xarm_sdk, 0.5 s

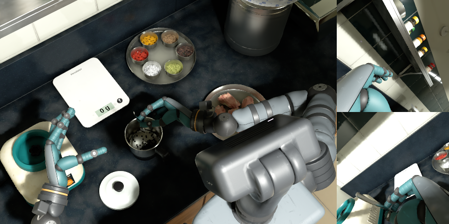R 449 -8 1011, 26 93 -26, 96 -29 -7, 2, tips 15 37 125, 24 53 126, 6 55 125, -10 42 58, -21 41 52. L 424 161 1180, 8 -99 14, -97 -11 -23, 96, tips 15 12 123, 21 -106 124, 4 -106 125, -13 -107 122, -28 -104 102. Camera -75 298 2132, 39 -29 -87, -58 -81 1
right.set_servo_cartesian([449.2, -7.8, 1011.0, -165.4, -74.2, 59.2])
right.set_gripper_position(16)
right.move_thumb(14.9, 37.1, 124.5)
right.move_index(23.8, 52.9, 125.8)
right.move_middle(6.1, 54.9, 125.0)
right.move_ring(-10.2, 42.1, 57.6)
right.move_little(-21.5, 41.3, 52.1)
left.set_servo_cartesian([424.0, 160.7, 1179.9, -59.3, -74.4, 154.9])
left.set_gripper_position(850)
left.move_thumb(15.0, 12.0, 123.1)
left.move_index(21.1, -105.6, 124.2)
left.move_middle(4.0, -106.2, 125.3)
left.move_ring(-12.6, -106.9, 121.5)
left.move_little(-28.1, -104.4, 102.2)

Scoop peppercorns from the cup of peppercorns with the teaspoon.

right.set_servo_cartesian([508.1, -80.0, 1027.9, -166.8, -73.3, 44.6])
right.set_gripper_position(0)
right.move_thumb(16.4, 45.3, 122.2)
right.move_index(22.7, 46.9, 124.1)
right.move_middle(5.9, 51.8, 123.6)
right.move_ring(-10.5, 41.5, 57.5)
right.move_little(-20.7, 40.6, 52.7)
left.set_servo_cartesian([423.7, 160.4, 1180.1, -59.4, -74.3, 155.0])
